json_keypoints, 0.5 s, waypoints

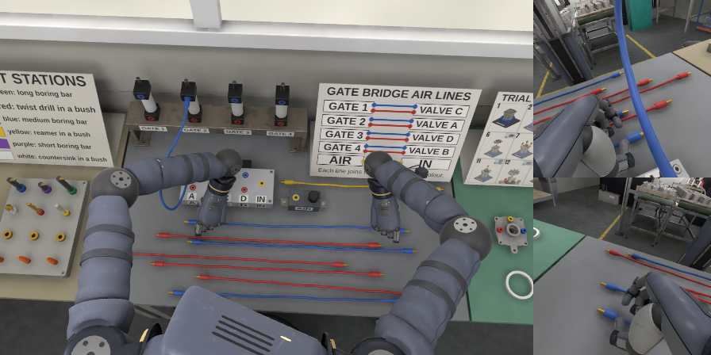R 452 -394 30, -2 -41 -91, -100 5 0, 10, tips 17 29 107, 18 65 108, 7 44 74, -10 41 66, -21 39 60. L 444 169 29, 0 41 -91, 100 1 0, 10, tips 18 -29 107, 18 -65 108, 6 -44 74, -10 -40 66, -22 -39 60. Base. Camera 82 -48 1191, 40 2 -92, 5 -100 0
{"right": {"points": [454.4, -345.6, 139.3, 466.6, -395.2, 29.7, 437.1, -393.6, 29.7], "thumb": [17.4, 29.5, 106.9], "index": [17.7, 64.6, 108.1], "middle": [6.7, 43.5, 73.9], "ring": [-10.1, 40.5, 66.4], "little": [-21.2, 39.1, 59.8]}, "left": {"points": [443.8, 120.1, 138.2, 458.5, 169.4, 28.8, 428.6, 169.1, 28.7], "thumb": [17.8, -29.3, 106.7], "index": [17.8, -64.8, 108.3], "middle": [6.2, -43.7, 74.0], "ring": [-9.9, -40.4, 65.9], "little": [-21.6, -38.7, 59.7]}, "base": [0.0, 0.0, 0.000]}

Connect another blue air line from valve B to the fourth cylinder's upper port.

{"right": {"points": [451.9, -358.3, 108.9, 465.0, -407.3, -0.8, 435.1, -405.6, -1.1], "thumb": [17.5, 29.1, 106.9], "index": [17.7, 64.8, 108.1], "middle": [6.6, 43.5, 74.0], "ring": [-10.2, 40.6, 66.5], "little": [-21.0, 39.1, 59.7]}, "left": {"points": [443.0, 131.3, 107.9, 457.9, 180.7, -1.5, 427.7, 180.4, -1.6], "thumb": [18.0, -29.0, 106.7], "index": [17.8, -65.0, 108.3], "middle": [6.2, -43.7, 74.1], "ring": [-10.0, -40.5, 65.3], "little": [-21.3, -38.7, 59.7]}, "base": [0.2, 0.0, -0.001]}
